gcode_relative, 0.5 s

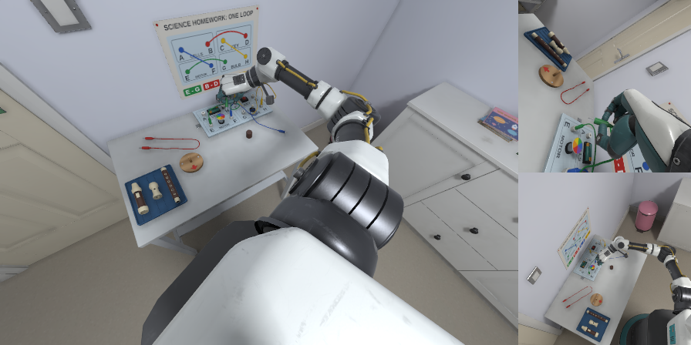R 518 -453 175, 48 9 -87, 46 82 34, 1, tips 19 33 108, 19 53 110, 7 45 63, -10 43 56, -22 42 51. Base. Head -52 57. Camera 76 -61 639, 26 -43 -87, -78 -62 7

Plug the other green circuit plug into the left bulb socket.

G91 G1 X29.3 Y-107.6 Z-35.9 A-22.2 B-19.1 C0.8 S0.0
M100 (thumb) -1.3 -3.4 1.7
M100 (index) -0.7 2.9 2.0
M100 (middle) 0.0 0.8 -0.4
